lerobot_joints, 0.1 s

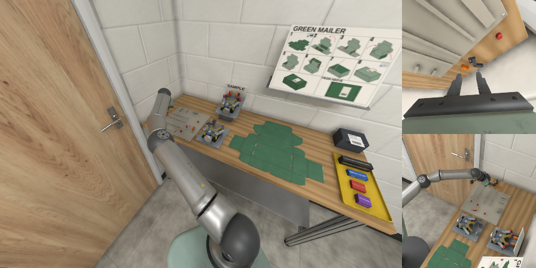R joints -28 75 -75 47 85 54 -17, 877 71 84, 62 3 -78, 7 99 9, 34. Torso joints 479. Base. Head -21 44. Camera 9 121 627, 67 -26 -69, -36 -93 0
{"j1.pos": -27.7, "j2.pos": 75.2, "j3.pos": -75.0, "j4.pos": 47.3, "j5.pos": 84.5, "j6.pos": 53.6, "j7.pos": -17.0, "grip.pos": 31, "t1.pos": 479.2, "forward.pos": 0.0, "left.pos": 0.0, "turn_left.pos": 0.0, "pan.pos": -20.9, "tilt.pos": 43.9}

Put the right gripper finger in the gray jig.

{"j1.pos": -25.5, "j2.pos": 79.0, "j3.pos": -73.7, "j4.pos": 40.7, "j5.pos": 85.2, "j6.pos": 48.0, "j7.pos": -21.2, "grip.pos": 31, "t1.pos": 479.4, "forward.pos": 0.0, "left.pos": 0.0, "turn_left.pos": 0.0, "pan.pos": -20.7, "tilt.pos": 43.8}
